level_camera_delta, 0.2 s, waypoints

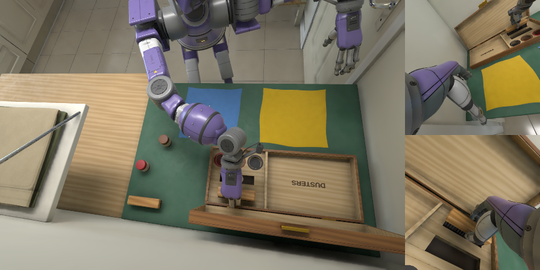R -18 774 69, -2 99 -14, -12 -14 -98, 29, tips 15 26 124, 24 70 125, 6 70 125, -10 42 56. L 321 628 480, 0 100 0, -16 0 99, 96, tips 15 12 123, 21 -106 124, 4 -106 125, -13 -107 122. Base. Camera 838, -16 92 35, 99 17 0

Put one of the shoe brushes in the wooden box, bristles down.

R499504500501500500485t502523493i499490497m500489496r500500500 L500500500 B500500500
